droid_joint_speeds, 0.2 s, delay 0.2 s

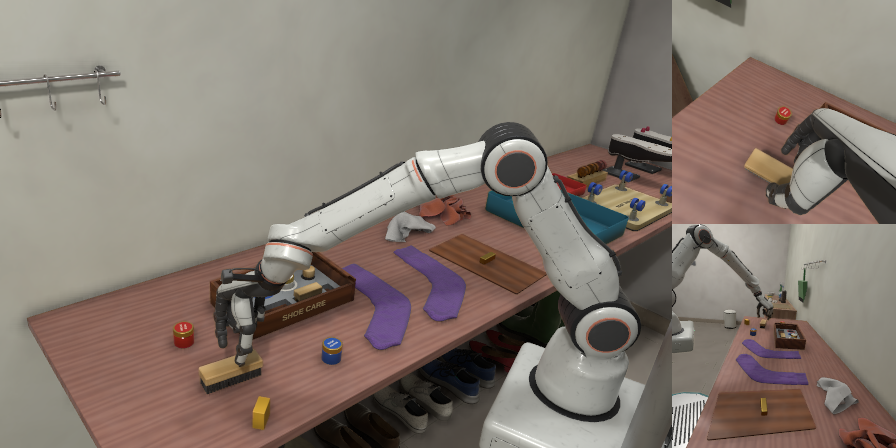R joints -25 31 95 -39 36 68, 694 274 82, -5 25 -97, 90 -41 -16, 37, tips 21 26 176, 22 107 178, 9 61 105, -14 57 94, -31 55 84. Torso joints 486. Camera 63 1028 871, 43 -79 -45, -86 -51 7

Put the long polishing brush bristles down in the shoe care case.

[0.00, 0.07, 0.00, -0.05, -0.06, 0.11, 0.74, -0.001, 0.008, 0.000, 0.000, -0.007, 0.000, 0.000, 0.000, 0.000, 0.000, 0.000, 0.000, 0.000, 0.000, 0.000, 0.000]
